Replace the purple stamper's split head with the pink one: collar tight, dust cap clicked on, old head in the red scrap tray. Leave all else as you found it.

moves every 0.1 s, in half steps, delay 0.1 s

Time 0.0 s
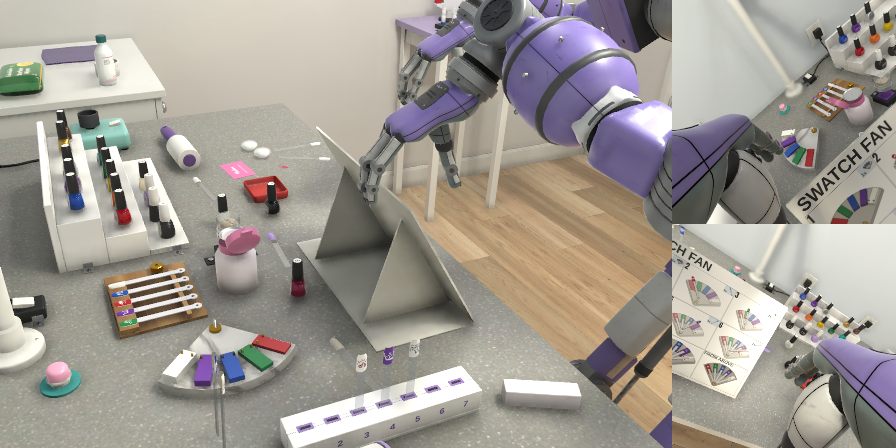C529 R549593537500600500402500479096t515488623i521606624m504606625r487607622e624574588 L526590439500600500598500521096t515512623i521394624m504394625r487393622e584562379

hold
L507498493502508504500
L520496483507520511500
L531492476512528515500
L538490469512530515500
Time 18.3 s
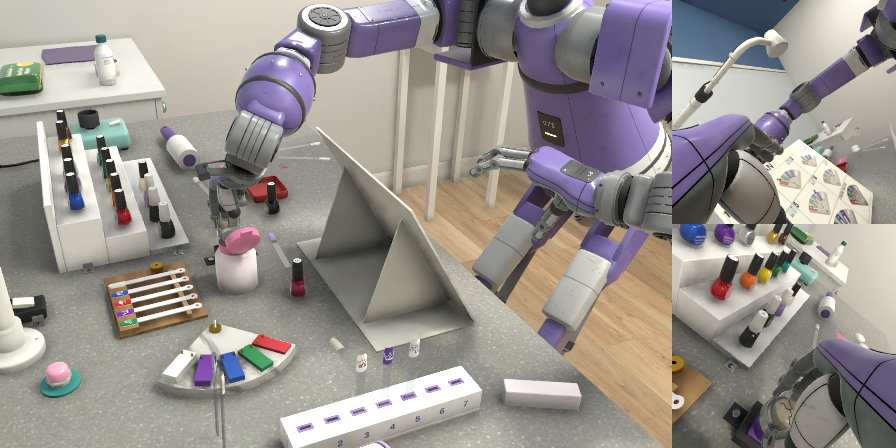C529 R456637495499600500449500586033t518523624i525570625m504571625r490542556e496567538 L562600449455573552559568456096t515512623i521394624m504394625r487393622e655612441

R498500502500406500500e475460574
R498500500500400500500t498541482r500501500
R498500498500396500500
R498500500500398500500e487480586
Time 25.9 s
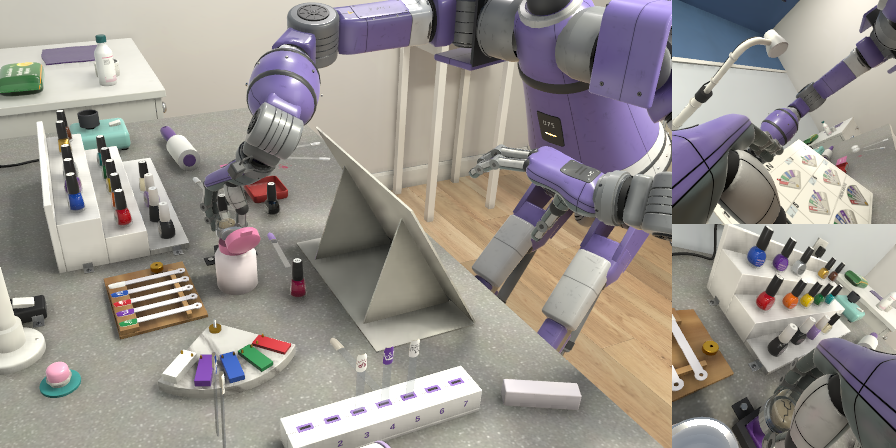C529 R456637495499600500417500556034t516522624i524571625m506571625r490541559e492568550 L562600449455573552559568456096t515512623i521394624m504394625r487393622e655612441

R500500500500406500500r500501498e486480582
R500500500500408500500
R500500500500408500500
R498500500500406498500e499490575
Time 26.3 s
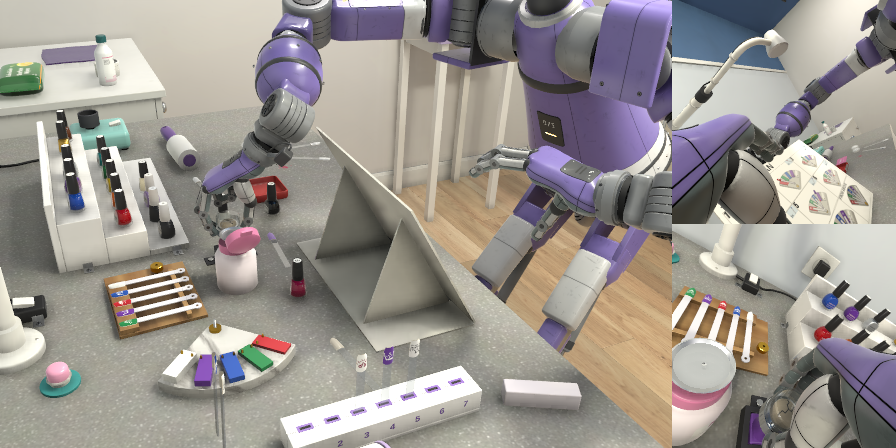C529 R456637495499600500401499490034t516522624i524571625m506571625r490542557e489564567 L562600449455573552559568456096t515512623i521394624m504394625r487393622e655612441

R498500500500408498500
R500500500498418500500
R498500500498432500500t500515497i499492499m500492498r500501499e504490530
R498500500500464498500t500507499i500496499m500497499
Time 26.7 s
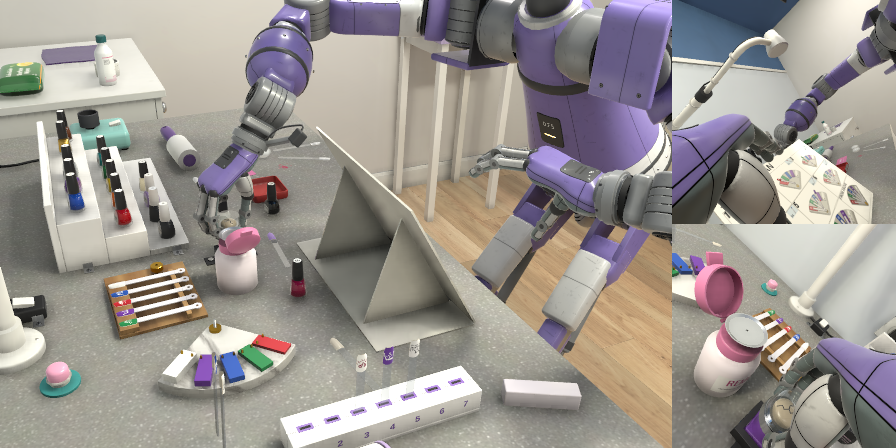C529 R456637495499600500427499432034t516522624i524571625m506571625r490542556e489563581 L562600449455573552559568456096t515512623i521394624m504394625r487393622e655613440

R498500500500492498500t500499500i500500499m500501500r500499500
R500502500500534498500t500499500i500501500r500499501e499518494
R500500500500578500500t500499500i500502500m500502500
R500500498500602500500t500498500i500502500m500502500
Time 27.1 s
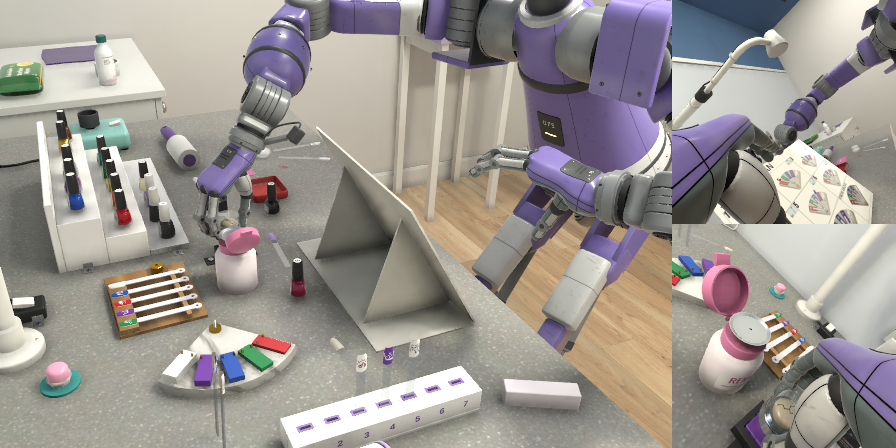C529 R456637495500600500422501438038t516520624i524573625m506573625r490542556e489563581 L562600449455573552559568456096t515512623i521394624m504394625r487393622e655612441

R498500498498608502500t500496500i500504500m500503500
R498500498500608502500i499504500m500504500r500499504e501512413
R498498500500608502500r500499505
R500498500500608500500r500499506e512512404
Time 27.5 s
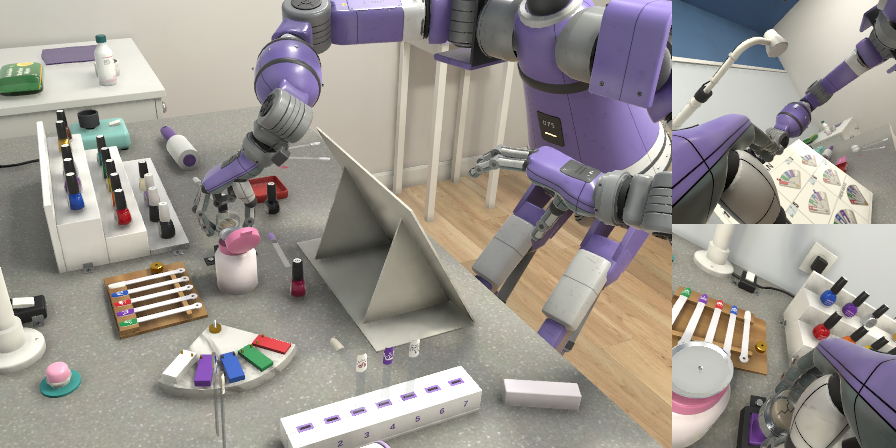C529 R456637495500600499400500502045t515517624i524577625m506576626r490542557e489567568 L562600449455573552559568456096t515512623i521394624m504394625r487393622e655612441

R502500500502608500500r500499505e521512397
R500498498502610500500r500499504
R500498498502606500500t500501500i500499500m500498500r500500503
R502502500502592500500t500505500i500495500m500495500
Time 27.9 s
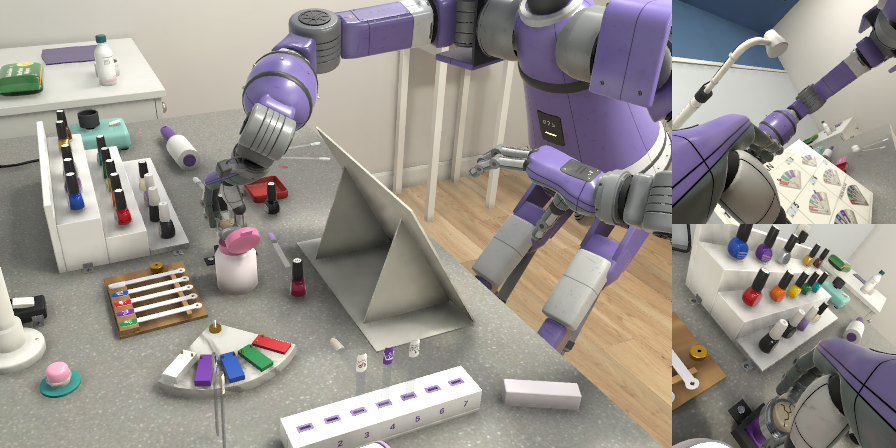C529 R455637495500600499440501580047t515516624i523578625m506578626r490540565e493570547 L562600449455573552559568456096t515512623i521394624m504394625r487393622e655612441

R504500500500564502500m500495500
R502500502500536502500t499505500i500495500m500495500
Rt499504500i500496500m500495500
Rt500499500i500498500m500499500
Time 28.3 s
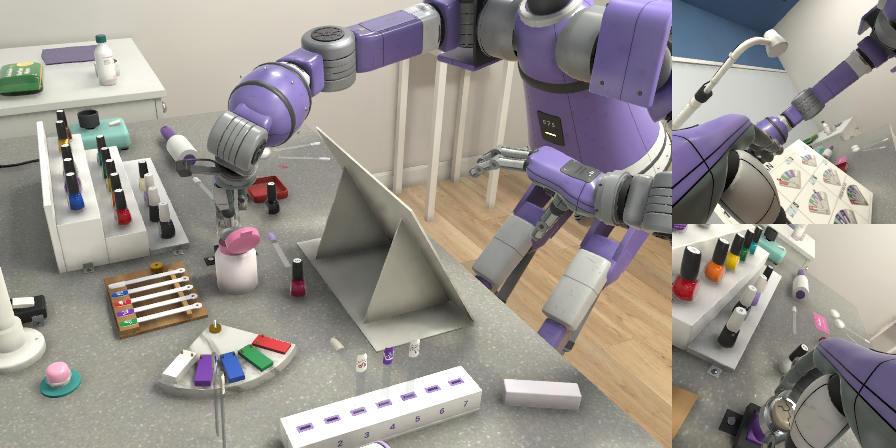C529 R456637495500600499477500597038t515519624i524573625m506572626r490540566e499575534 L562600449455573552559568456096t515512623i521394624m504394625r487393622e655612441

Rt501507499i500498500m500497499r500500499
Rt502514497i499495499m500495498r500500497
R500500498500480500500t502519496i499493498m500492497e488488516
R500500500500454500500t502517496r500500497
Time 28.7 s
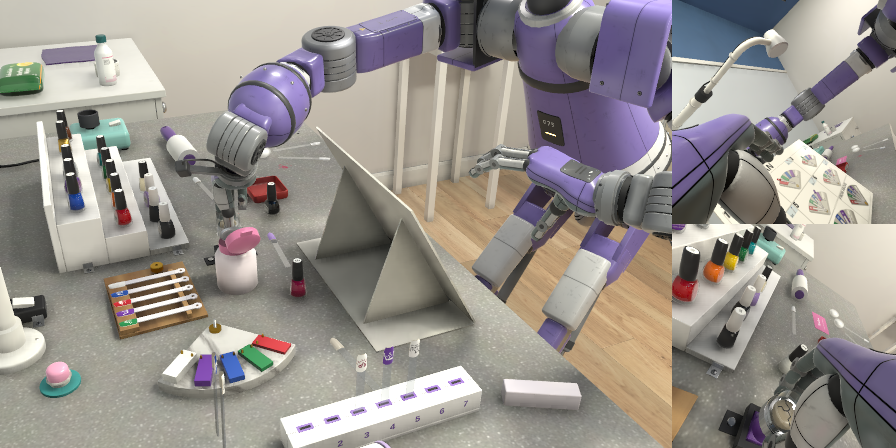C529 R456637495499600500475500597036t515521624i523572625m506571625r490541564e499575533 L562600449455573552559568456096t515512623i521394624m504394625r487393622e655612441

R500500502500432500500t501517496i499491498m500491497r500500497
R498498500500416500500
R498498500500408500500r500500497e471474576
R500500500500408500500
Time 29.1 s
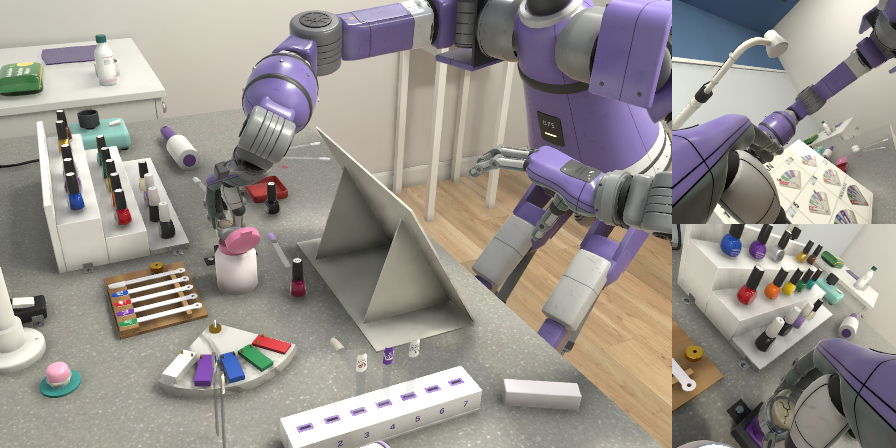C529 R456637495499600500428500570035t516521624i523572625m506571625r490541561e493571546 L562600449455573552559568456096t515512623i521394624m504394625r487393622e655612441

R500500500500406500500r500501497
R500500500500408500500e486482582
R498500500500408500500
R498498500500408500500r500501498
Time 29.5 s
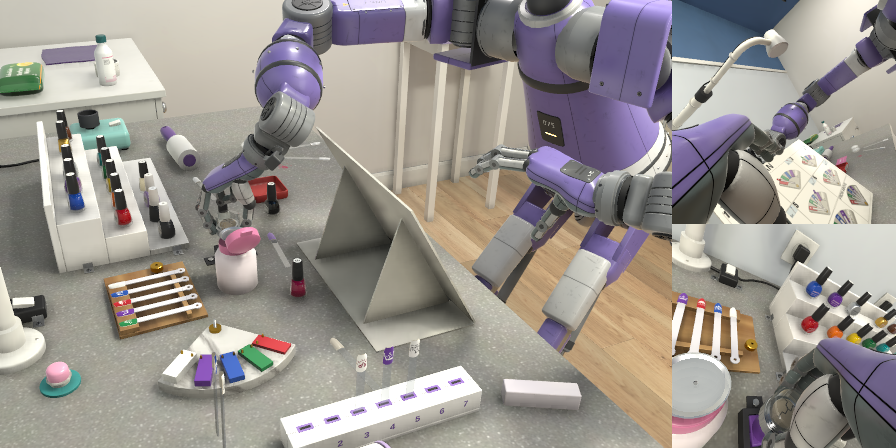C529 R456637495499600500400499507035t516521624i523572625m506571625r490541558e489566563 L562601449455573552559568456096t515512623i521394624m504394625r487393622e655612441

R498498500500406500500e501488574
R498500500500406500500
R500500500498418500500
R498500500498434498500t499515497i499492499m500492498r500501500
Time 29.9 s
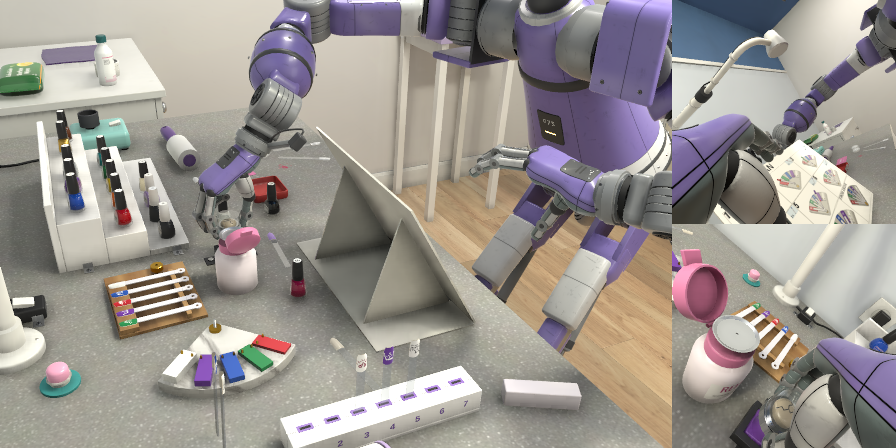C529 R456637495499600501418500442035t516522624i523572625m506571625r490542556e489564578 L562600449455573552559568456096t515512623i521394624m504394625r487393622e655612441

R498498500500460498500t500507499i500497499m500496499
R498498500500492500500t500499500i500500499m500501500r500499500
R500500500500536500500t500499500i500501500r500499500
R500500500500578498500t500499500i500502500m500502500
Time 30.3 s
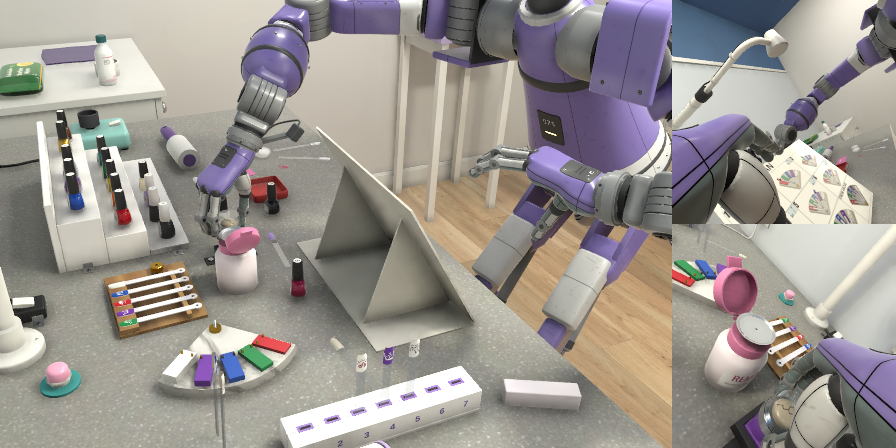C529 R456637495499600501431500428037t516520624i524573625m506572625r490542556e490564582 L562600449455573552559568456096t515512623i521394624m504394625r487393622e655612441

R498500498498600500500t500498500i500502501m500502500
R498500498498608502500t501496500i500504500m500503500
R500500498500610502500i500503500
R500500500500610500500t500498500m500503500r500500501e506514401
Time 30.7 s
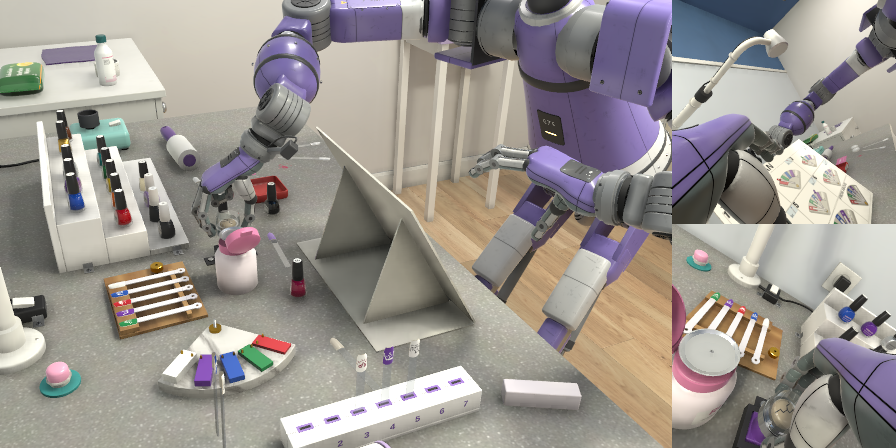C529 R456637495500600499400500492044t516517624i524576625m506575625r490542556e489567573 L562600449455573552559568456096t515512623i521394624m504394625r487393622e655612441

R500500500502608500500m500502500r500499505e512506400
R500498498502610500500t499500500i500501500r500499505
R502498498502610500500m500501500r500499506e530520398
R502500500502606500500t499501500i500499500m500499500r500499506
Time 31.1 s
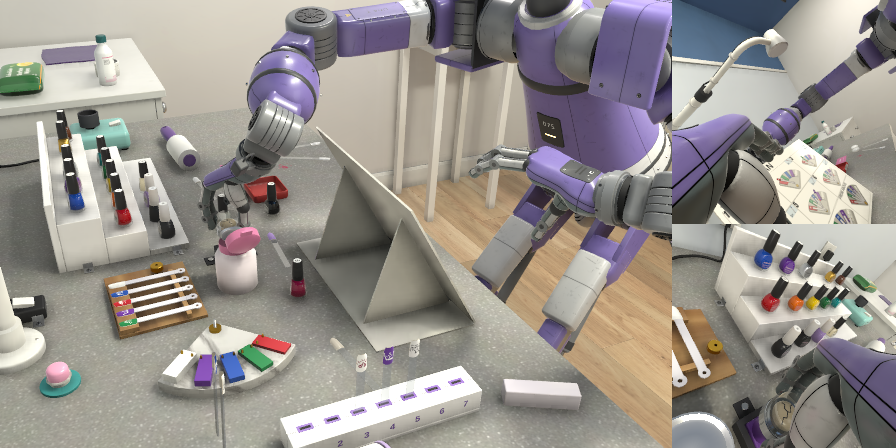C529 R456637495500600499425501567047t516516624i524578625m506578625r490541561e491570552 L562600449455573552559568456096t515512623i521394624m504394625r487393622e655613440

R502500500502588502500t499505500i500496500m500495500
R502502500502564502500
R502500500500536500500t500505500i500496500m500495500
R500500500500514500500t500499500i500496500m500495500
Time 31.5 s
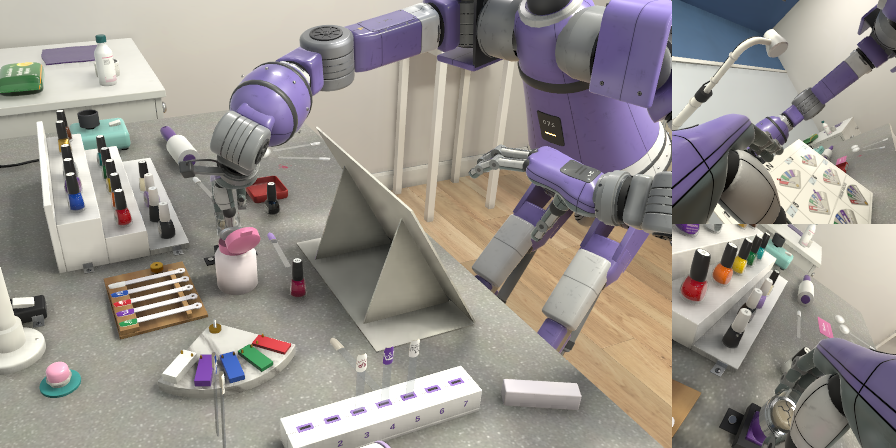C529 R456637495500600500474500597039t515519624i524574625m506573625r490540566e499575535 L562600449455573552559568456096t515512623i521394624m504394625r487393622e655612441

Ri500496500m500499500
Rt501501500i500501500m500499499
R500500500t501510499i500499500m500497499r500500499
Rt502517497i499496499m500493498r500500497
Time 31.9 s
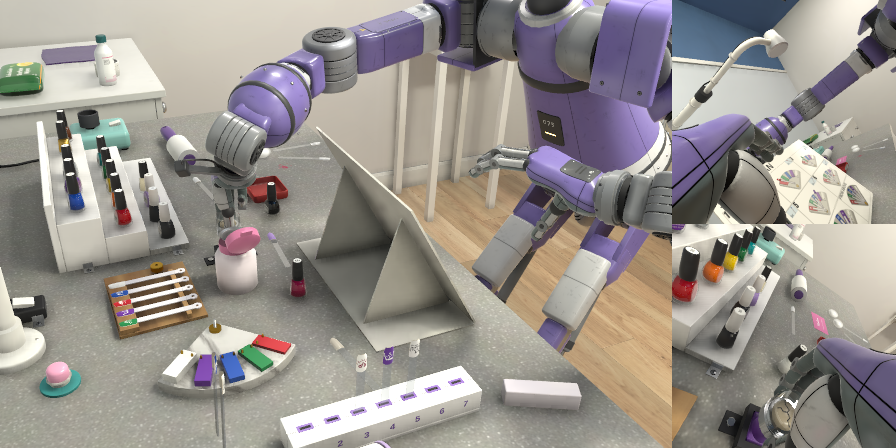C529 R456637495500600500477500597039t514518624i524573625m506572625r490540566e500575533 L562600449455573552559568456096t515512623i521394624m504394625r487393622e655612441

R500500500500496500500t502518496i499492498m500491497
R498500500500476500500r500500497
R498500500500450500500i499491498m499490497r500500497e472484550
R500500500500426500500
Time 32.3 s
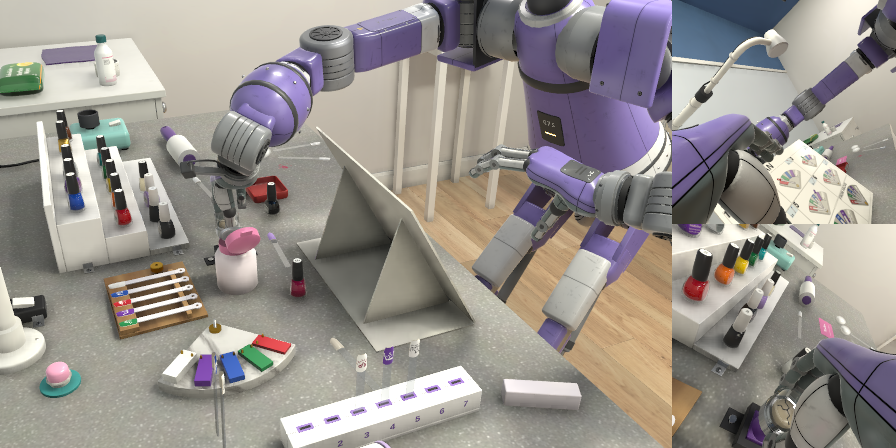C529 R456637495500600500465500594035t515522624i524572625m506571625r490540562e499575535 L562600449455573552559568456096t515512623i521394624m504394625r487393622e655612441

R500500502500414500500t500517497m500491498r500500497
R500498500500410500500e472476582
R500500500500408500500t499517496i499492499r500501497
R500500500500408500500e484476581
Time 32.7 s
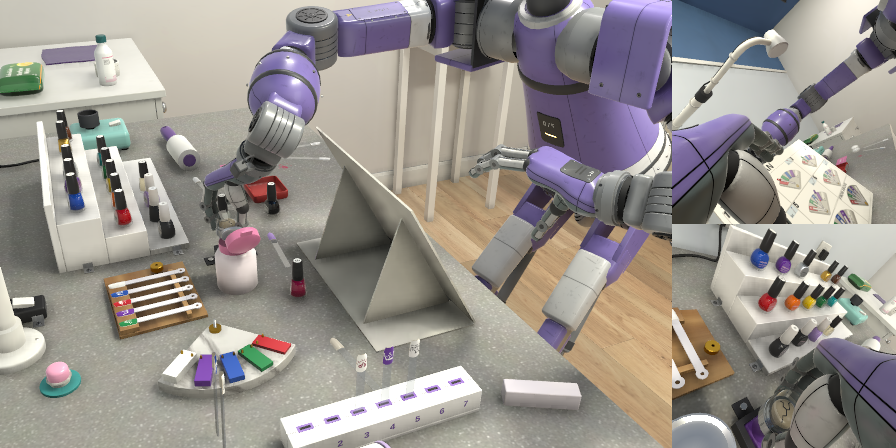C529 R456637495499600500420499561035t516521624i524572625m506571625r490540559e492570551 L562600449455573552559568456096t515512623i521394624m504394625r487393622e655613440

R500500500500406500500
R498500500500406500500r500501499
R498500500500406498500
R498500500500406498500e501490574
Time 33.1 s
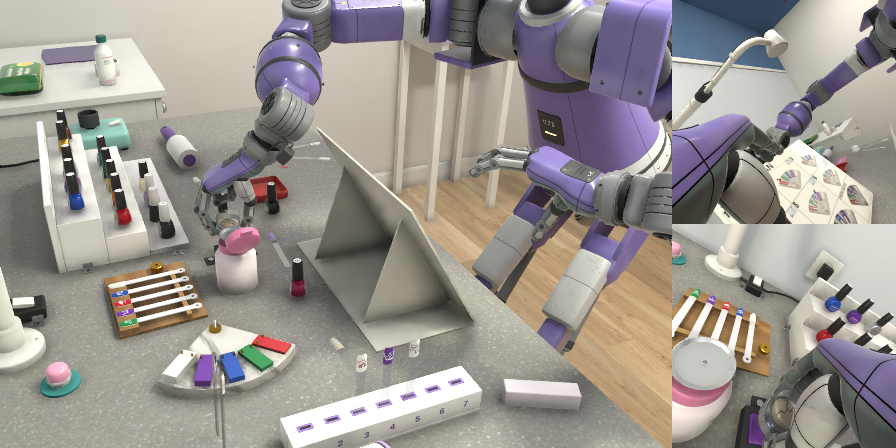C529 R456637495499600501401499487035t515521624i524572625m506571625r490542557e489566569 L562600449455573552559568456096t515512623i521394624m504394625r487393622e655612441

R500500500498408500500r500501499
R500500500498422500500
R498500500500438500500t500513497i500493499m500493498e503490528
R498500500500468498500t500505499i500497499m500497499
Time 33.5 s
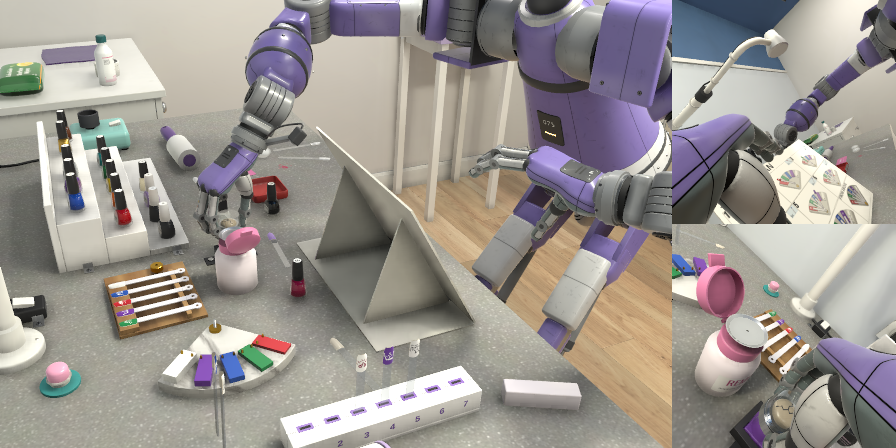C529 R456637495499600500428500431035t515521624i524572625m506571625r490543556e489565582 L562600449455573552559568456096t515512623i521394624m504394625r487393622e655612441

R498500500498500498500t500499500i500501500m500501500r500499501
R500500500500544498500t500499500m500501500e499520490
R500500500500584500500t500499500i499502500m500502500
R498500498500604500500t500498500i500502500m500502500
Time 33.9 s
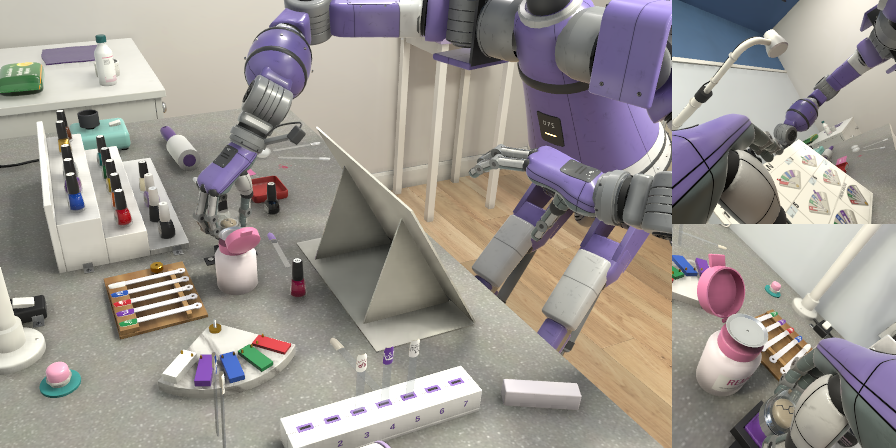C529 R456637495500600500419500441039t515520624i524573625m506573626r490542557e489566582 L562600449455573552559568456096t515512623i521394624m504394625r487393622e655612441

R498498496498608500500t500495500i500505500m500505500r500500501e498510418
R500500498500610502500i500504500r500499505
R500500500502608502500t500498500r500499505
R500502500502608500500r500499506e514510400
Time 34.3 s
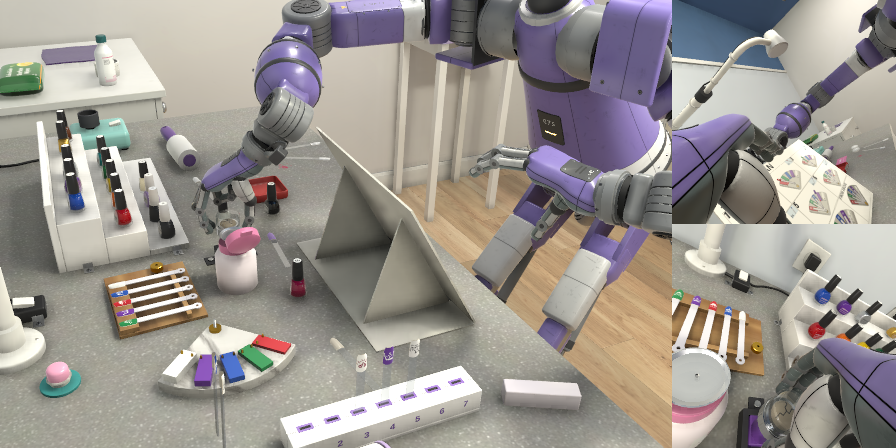C529 R456637495500600499401500516048t515515624i524578625m506578626r490541560e489569567 L562600449455573552559568456096t515512623i521394624m504394625r487393622e655612441

R500500498500608500500r500499504
R500496498500608502500r500500503
R502498500502604500500t500503500i500498500m500497499r500500502e536518403
R504500500502584500500t500505500i500495500m500494499
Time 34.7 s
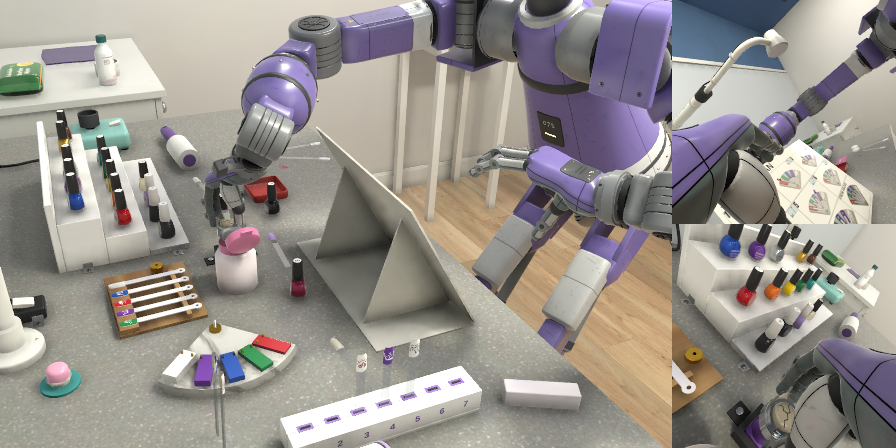C529 R455636495500600499443501582048t515516624i523578625m506578626r490540565e493573547 L562600449455573552559568456096t515512623i521394624m504394625r487393622e655612440

R504500500502558500500
R502502500500532500500t500504500i500495500m500495500
Rt500499500i500495500m500496500
Rt501502500i500499500m500499500
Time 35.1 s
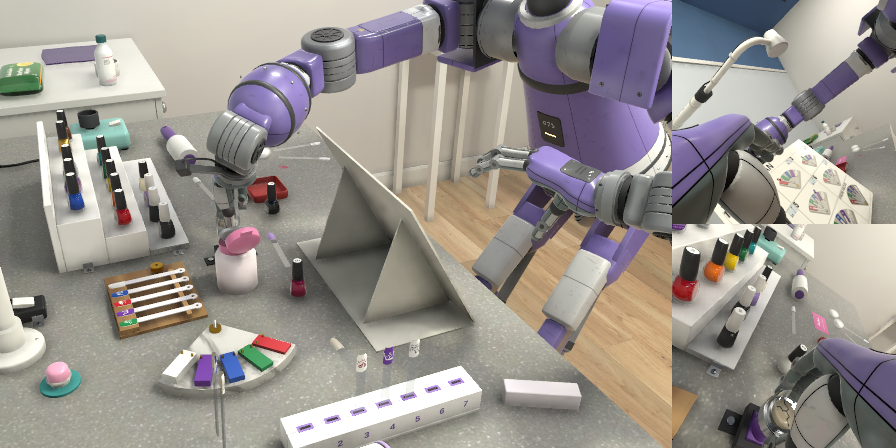C529 R456637495500600499477501597038t514519624i523573625m506573625r490540566e499575534 L562600449455573552559568456096t515512623i521394624m504394625r487393622e655612440

Rt501509498i500497499m500498499r500500498
Rt502517497i499495499m500495498r500500497
Rt502517497i499493499m500493498
R498500500500494500500t502517497i499491499m500491498r500500497
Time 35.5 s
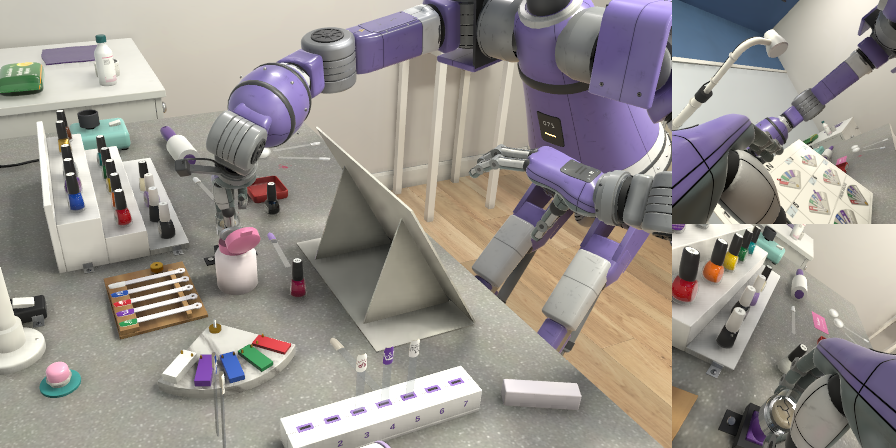C529 R456637495500600499477500597036t515521624i524572625m506572625r490540563e499575534 L562600449455573552559568456096t515512623i521394624m504394625r487393622e655612440

R498500500500470500500i499490498r500500497
R498500500500444500500
R500500500500424500500i499491498r500500497e468480568
R500500500500412500500
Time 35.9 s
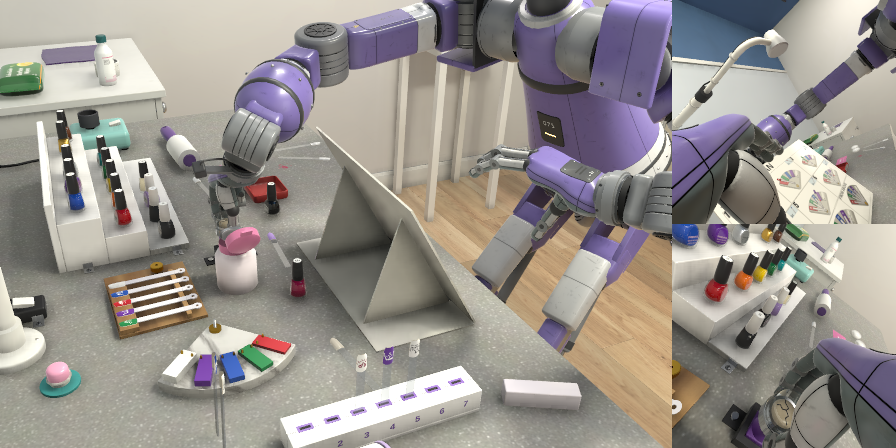C529 R456637495500600500456500590035t515521624i524572625m506571625r490540561e496574540 L562600449455573552559568456096t515512623i521394624m504394625r487393622e655612441

R500500502500408500500
R500500502500408500500t501517496r500501498e478478581
R500500500500408500500
R500500500500406500500
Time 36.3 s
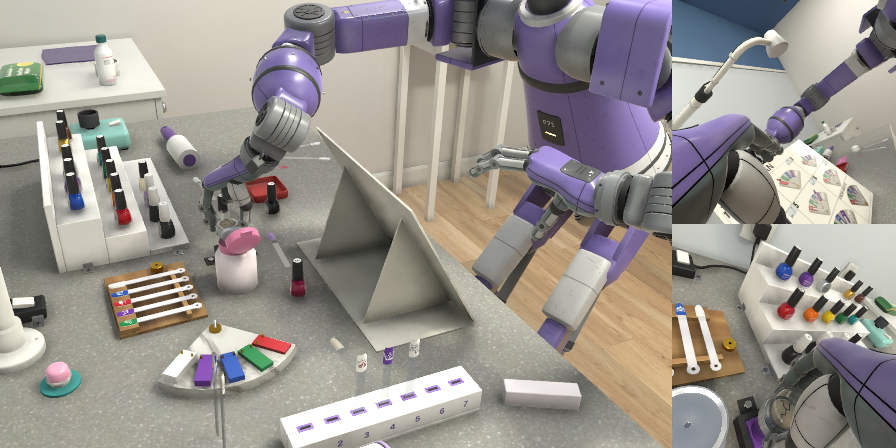C529 R456636495500600500406500535035t515521624i524571625m506571625r490541558e490570557 L562600449455573552559568456096t515512623i521394624m504394625r487393622e655612441

R500500500500408500500r500501499e494488579
R498500500500408500500
R498500500500406500500
R498500500500410498500e503490556
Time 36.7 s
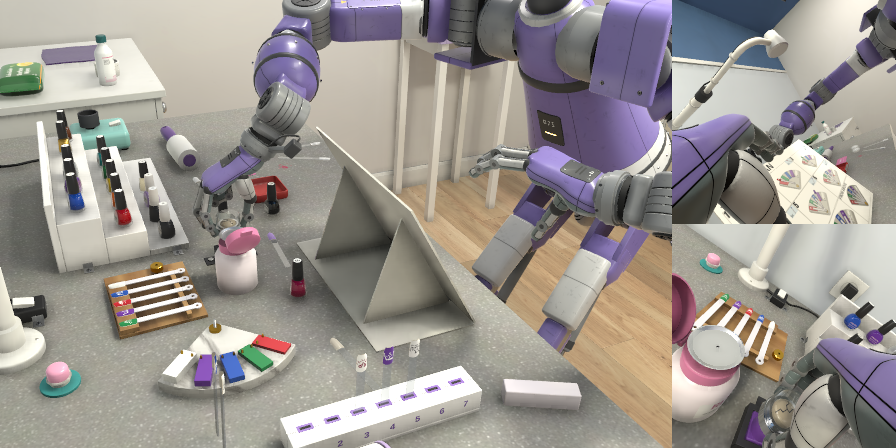C529 R456636495499600501406500465035t515521624i524572625m506571625r490542556e489567574 L562600449455573552559568456096t515512623i521394624m504394625r487393622e655612441

R500500500498426498500
R500500500498444500500t500512498i499494499m500494499r500501500
R498500500t500503500i500498500m500498500r500501500
R498500500500508498500t500499500i500501500m500501500r500499500
